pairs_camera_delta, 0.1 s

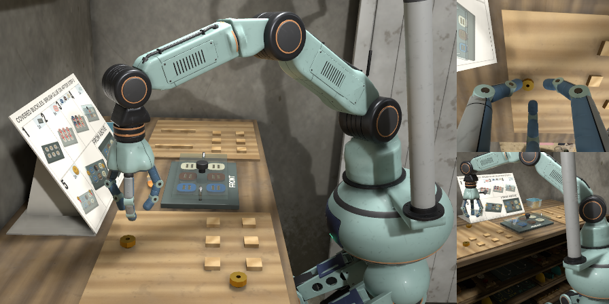R -192 113 958, -2 93 36, 89 18 -41, 40, tips 0 -28 146, 24 14 146, -25 14 146. Base. Camera 539, 3 -93 -36

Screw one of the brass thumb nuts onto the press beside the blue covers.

position x=-9 y=+27 z=-12 rotation rx=-0.3 ry=-1.5 rz=-0.2 grip=+1 thumb thumb_x=+0 thumb_y=+0 thumb_z=+0 index index_x=+0 index_y=+0 index_z=+0 middle middle_x=+0 middle_y=+0 middle_z=+0
